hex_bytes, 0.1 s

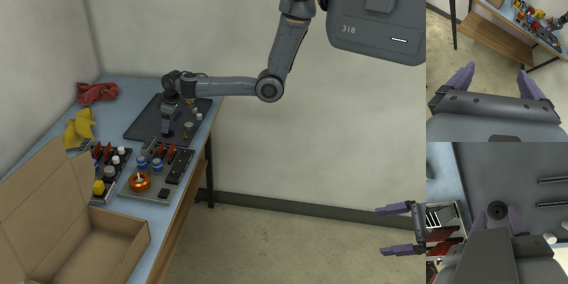R -216 876 1288, -22 97 5, 20 0 98, 49. L 395 767 638, -81 52 28, 15 -29 95, 94. Base. Camera 921, -2 60 80, 100 4 0

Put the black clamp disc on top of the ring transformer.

8007FF81B80080080079D800800800800800800000800800800
